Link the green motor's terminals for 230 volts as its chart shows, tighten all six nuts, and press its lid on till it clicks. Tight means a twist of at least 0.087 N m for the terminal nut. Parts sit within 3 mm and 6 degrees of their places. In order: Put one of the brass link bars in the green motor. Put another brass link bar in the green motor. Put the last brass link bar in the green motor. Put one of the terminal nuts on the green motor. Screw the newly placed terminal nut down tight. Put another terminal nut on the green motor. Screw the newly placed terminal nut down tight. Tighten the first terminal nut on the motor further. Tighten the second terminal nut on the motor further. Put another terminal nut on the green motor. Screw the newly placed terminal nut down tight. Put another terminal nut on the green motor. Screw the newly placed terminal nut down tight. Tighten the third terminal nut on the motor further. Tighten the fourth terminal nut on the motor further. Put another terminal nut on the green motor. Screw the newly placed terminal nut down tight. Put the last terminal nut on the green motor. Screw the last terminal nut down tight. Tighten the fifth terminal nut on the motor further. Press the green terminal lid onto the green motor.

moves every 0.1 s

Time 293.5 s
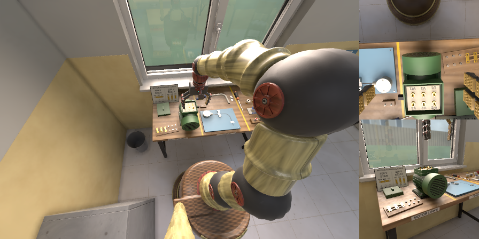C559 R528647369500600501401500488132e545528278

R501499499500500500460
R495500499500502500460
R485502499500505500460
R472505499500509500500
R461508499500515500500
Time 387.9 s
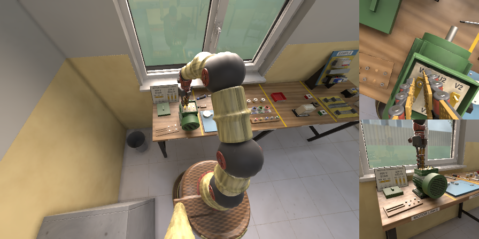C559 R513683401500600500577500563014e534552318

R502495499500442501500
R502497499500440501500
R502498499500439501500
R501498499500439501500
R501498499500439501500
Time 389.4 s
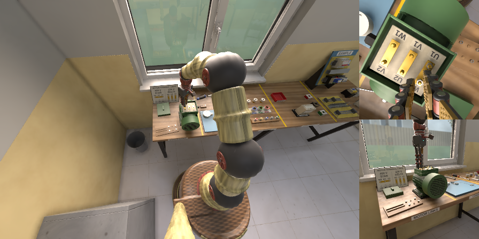C559 R513682401500600500431500428014e534552318

R501498499500439501500
R501499499500439501500
R500500499500439500500
R500501499501439500500
R500501499501439501500
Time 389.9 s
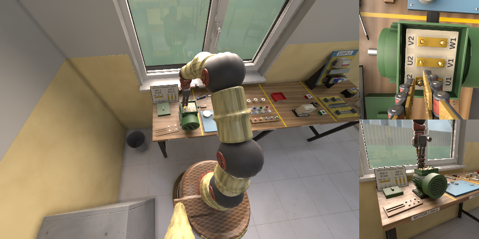C559 R513683401500600500532500405014e534552318

R501500499500439501500
R501499499500443500486
R501499499500464500500
R501499498500486500500
hold
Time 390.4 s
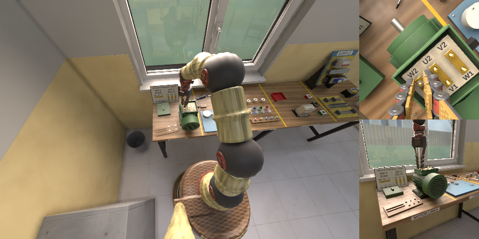C559 R513683401501600500583499445014e533552318

hold
hold
hold
hold
hold
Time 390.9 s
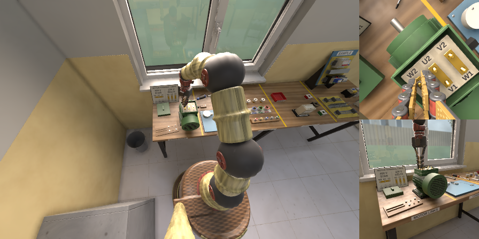C559 R513683401501600500583499444007e533552318

hold
hold
hold
R501498500500524500500
R501498500500548500500
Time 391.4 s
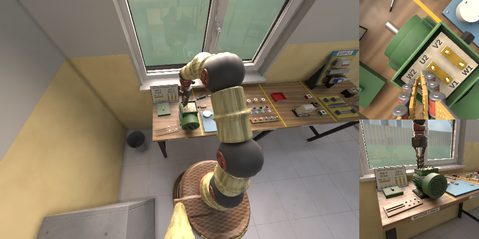C559 R513683401501600500569499427006e533552319

R501498500500560500500
R501498500500561500500
R501498499500561500500
R501498499500561500500
R501498499500560499500
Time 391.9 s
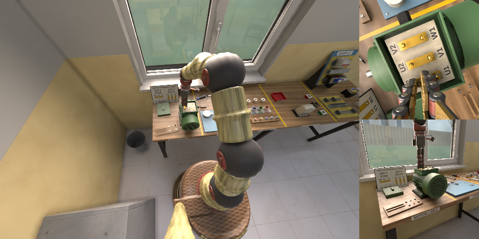C559 R513683401500600500468500405006e534552319

R501498499500560499500
R501498499500561500500
R501498499500561500500
R501498499500561500500
R501498499500561500500
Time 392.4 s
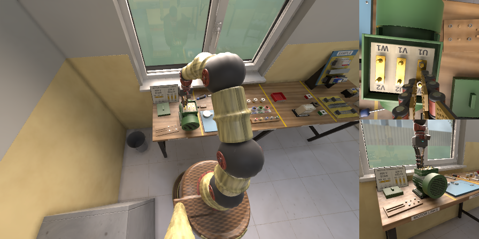C559 R513683401500600500401500485006e534552319

R500498499500561500500
R500498499500561499500
R500498499500561499500
R500498499500561500500
R500498499501561500500
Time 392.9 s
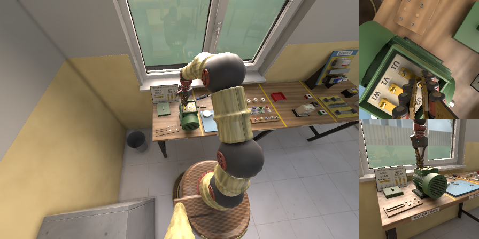C559 R513683400500600499441500581006e534552319

R500498499501561500500
R500498500501561500500
R500498500500561500500
R500498500500560499500
R500498500500560499500
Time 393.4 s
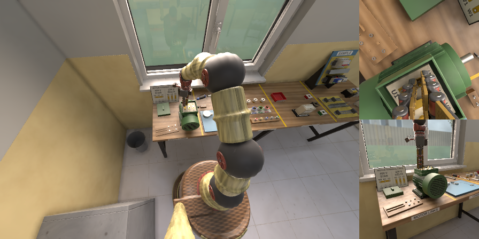C559 R513683401500600499544500590006e533552319

R500497500501561500500
R500496500501557500510
R501496500500537500508
hold
R501496499501502500500
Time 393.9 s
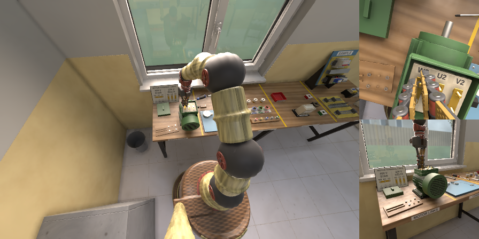C559 R513683400500600499590500544006e534552318

R501496499501500500500
hold
hold
hold
R501499499500496500500
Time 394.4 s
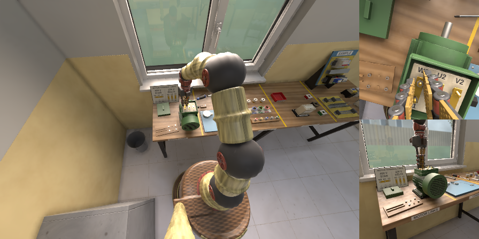C559 R513683401500600500590500545014e534552318

R501498499500476500500
R502496499500454500500
R502496499500442500500
R502496498500439501500
R502498498500439501500
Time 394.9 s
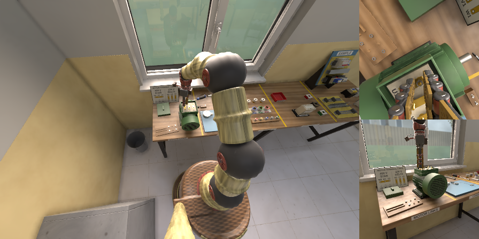C559 R513682400500600500524500597014e534551318

R502498499500439501500
R502499499500439500500
R501499500500439500500
R501499499500439500500
R501498499500439501500
